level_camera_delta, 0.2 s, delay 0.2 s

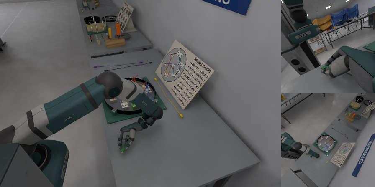R -83 724 452, -25 48 -84, -96 2 29, 2, tips 16 35 125, 16 58 125, 7 45 64. Base. Camera 766, 0 65 76, 100 0 0

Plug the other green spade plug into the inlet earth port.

R513465579505486484498t501507498i501494498m500500500 B500500500
